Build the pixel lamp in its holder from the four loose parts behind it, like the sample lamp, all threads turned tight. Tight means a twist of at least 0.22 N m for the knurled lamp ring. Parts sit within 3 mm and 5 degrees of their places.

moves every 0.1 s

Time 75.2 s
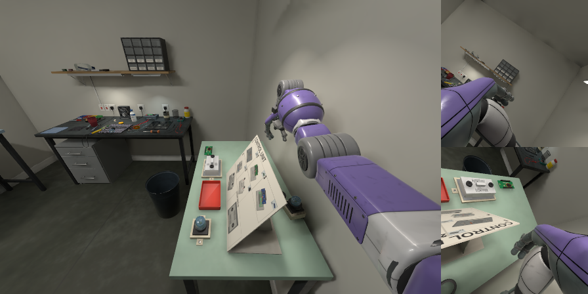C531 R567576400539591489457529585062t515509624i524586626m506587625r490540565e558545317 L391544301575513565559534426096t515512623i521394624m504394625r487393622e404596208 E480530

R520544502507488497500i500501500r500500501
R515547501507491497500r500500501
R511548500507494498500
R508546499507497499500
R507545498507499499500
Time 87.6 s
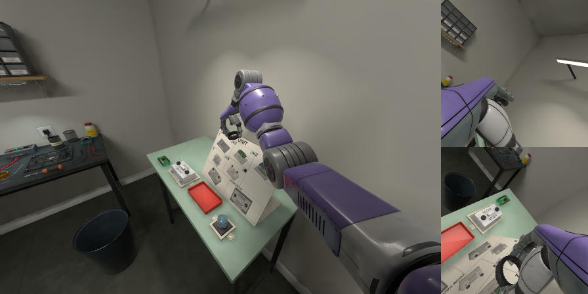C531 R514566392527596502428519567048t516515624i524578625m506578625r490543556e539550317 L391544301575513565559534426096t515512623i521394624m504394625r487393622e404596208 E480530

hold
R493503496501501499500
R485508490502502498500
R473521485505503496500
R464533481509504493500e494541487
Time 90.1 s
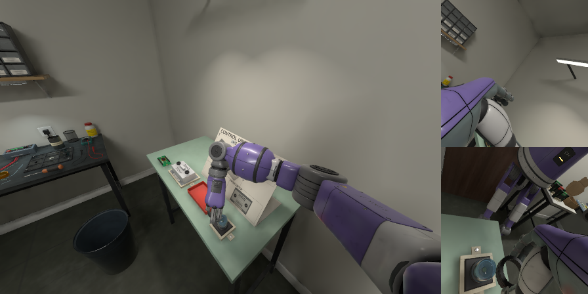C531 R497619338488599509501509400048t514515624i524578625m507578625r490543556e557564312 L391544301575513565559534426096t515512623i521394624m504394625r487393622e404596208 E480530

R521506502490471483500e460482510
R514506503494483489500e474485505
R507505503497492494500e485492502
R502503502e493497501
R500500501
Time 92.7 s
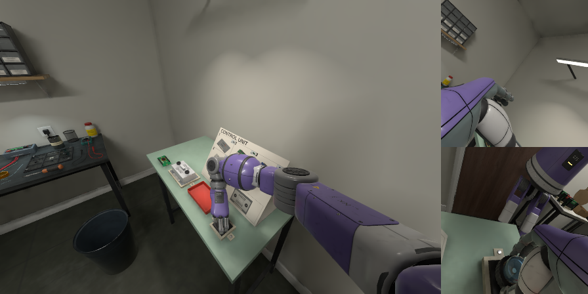C531 R502636338499600500495500400048t515515624i524578625m507578625r490543556e546566313 L391544301575512565559534426096t515512623i521394624m504394625r487393622e404596208 E480530

R500501500500555501500
R500501500500557500500t502516498i499494500m499492498
R500501500500556500500e557503485
R500501500500556501500
R500501500500554501500
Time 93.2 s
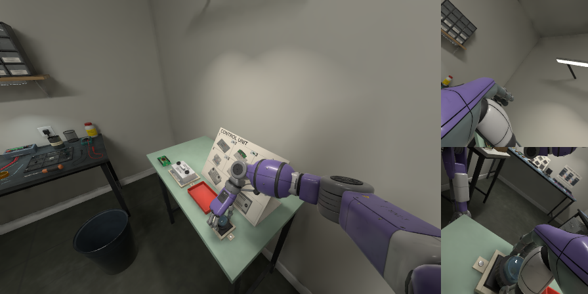C531 R502636339500600501414501449048t516515624i523578625m506578625r490543556e573568306 L391544301575512565559534426096t515512623i521394624m504394625r487393622e404596208 E480530

R500501500501552501500
R500501500501547501500
R500501500500544501500
R499501499500542501500e515510484
R499501499500543500500e508528477
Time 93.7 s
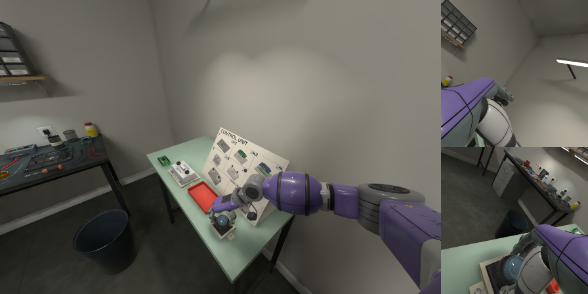C531 R502636339501600501405500531048t516514624i523578626m506578625r490543556e588568298 L391544301575512565559534426096t515512623i521394624m504394625r487393622e404596208 E480530

R499501499500545500500e500540474
R499501500501550500500
R500501501501554500500
R500501501501556500500
R499501501500557500500
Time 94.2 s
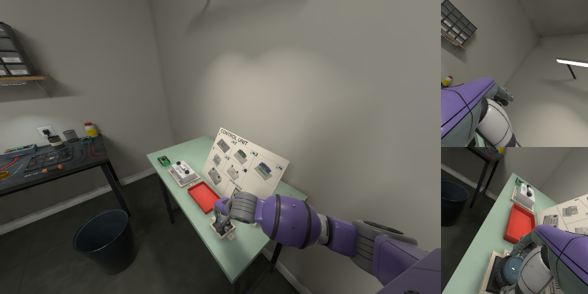C531 R502636339501600500464500593048t515515624i523578626m506578625r490543556e582587288 L391543301575513565559534426096t515512623i521394624m504394625r487393622e404596208 E480530

R499501501500556499500
R500501501500557499500
R500501500500551499500
R500501500500544498500e453511500
R499500501500539499500e452511494
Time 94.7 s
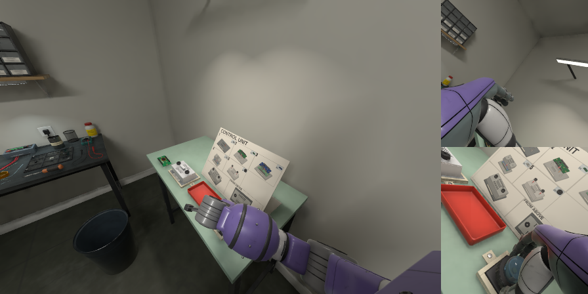C531 R502636339500600500553500585048t515514624i523577626m506578625r490543556e557599286 L391543301575513565559534426096t515512623i521394624m504394625r487393622e404596208 E480530

R499500500499526499500e462511488
R500501499499512499500
R500501499
hold
hold
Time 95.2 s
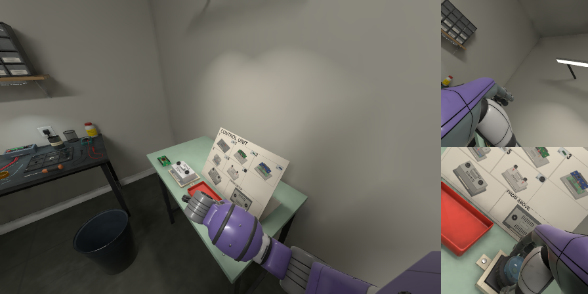C531 R502636339501600500571500570048t515514624i523578626m506578625r490543556e547602283 L391544301575513565559534426096t515512623i521394624m504394625r487393622e404596208 E480530

Rt501514498i500495499m500493498
R500501500499498500500t500506500i500498500m500497500
R500501500499495500500t500499500i500501500m500501500
R500500500500490500500t500499500
R500501500500473500500t500498500i500502500m500502500
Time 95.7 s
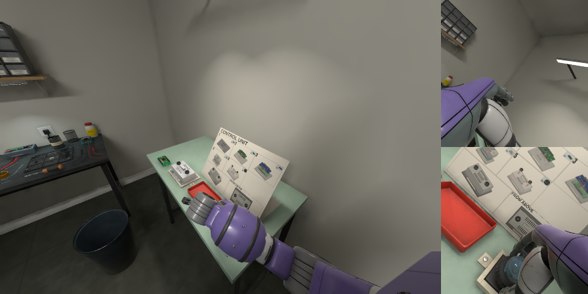C531 R502636339501600499563500578051t515513624i523579626m506580625r490543556e549602283 L391544301575512565559534426096t515512623i521394624m504394625r487393622e404596208 E480530

R500501500500455500500t500498500i500502500m500502500
R501500500500445500500t500496500i500505500m500504500e559485503
R500499500500443501500t500496500i500505500m500504500r500498505
R500499500500442501500t500498500r500498506
R500500499499442501500r500498507
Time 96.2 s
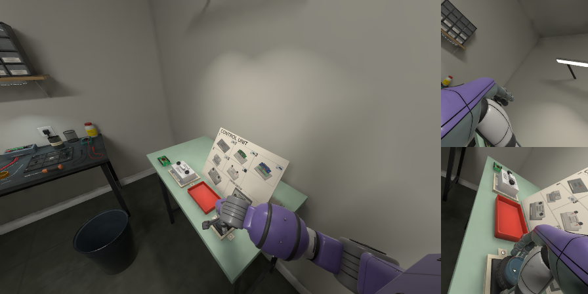C531 R502636339502600501470500595061t515509624i523585626m506584625r490541561e575594284 L391544301575512565559534426096t515512623i521394624m504394625r487393622e404596208 E480530

R500499500499442501500r500499505
R500499500499443501500m501501500r500500504
R500499501500447501500e517459524
R500498501499452502500e507458529
R502498502499455501500e497464528
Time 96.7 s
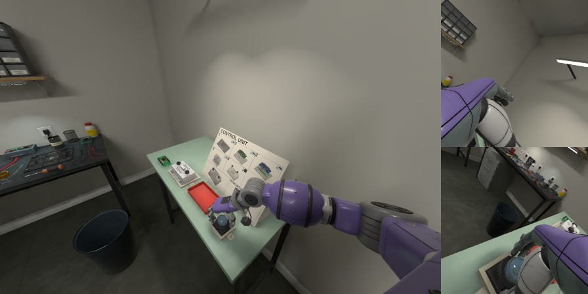C531 R502636338501600501405501532061t515509624i523585626m507585625r490540566e587575294 L391544301575513565559534426096t515512623i521394624m504394625r487393622e404596208 E480530

R502499503499455501500
R500498502499454501500
R498499500499449501500
R499498500499446501500
R499498500499443500500e449497523
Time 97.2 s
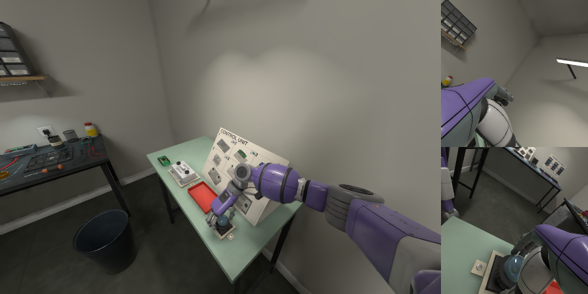C531 R502636339499600501416500446061t515509624i523585626m507585625r490540566e574572304 L391544301575513565559534426096t515512623i521394624m504394625r487393622e404596208 E480530

R499499500500443499500
R499499500500442499500
R500499500500443499500
R500499500500443498500
R500499500500446498500e453488505
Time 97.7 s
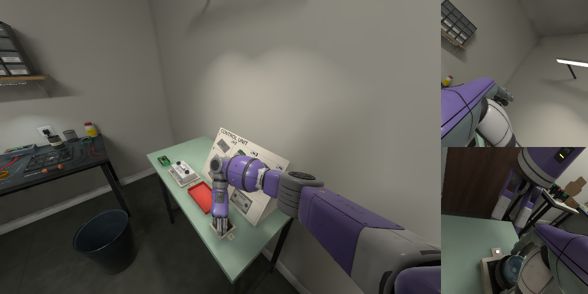C531 R502636338499600500502500400061t515509624i523585626m507585625r490540566e547568312 L391543301575513565559534426096t515512623i521394624m504394625r487393622e404596208 E480530

R500498501500465498500
hold
hold
R500500500
Rt500503500i500498500m500497500
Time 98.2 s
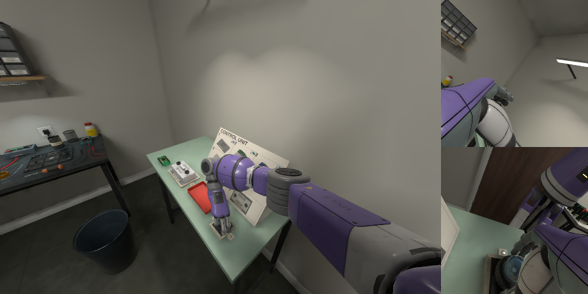C531 R502635339500600500523500403061t515509624i523585626m507585625r490540566e540566312 L391544301575513565559534426096t515512623i521394624m504394625r487393622e404596208 E480530

Rt500506500i500496500m500495500
R500500500500502500500i500496500
R500500500500503500500t500505500i500495500m500495500
R501501500500505500500t500504500i500495500m500495500
R500501500500511500500t500499500i500499500m499500500
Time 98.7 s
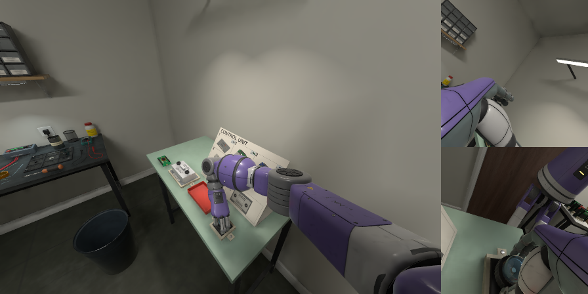C531 R502635339500600500517500401051t515513624i524580626m507579625r490540566e540566312 L391544301575512565559534426096t515512623i521394624m504394625r487393622e404596208 E480530

R500500500500519500500t501505500i500499500m500499500
R500501500500533500500t501511499i500497499m500496499r500500497
R501501500500546500500t502516498i499494499m500493498
R500501500500553501500t501514498r500500497e551508492
R500501500500555501500t502515498i499493500m499492499r500500497
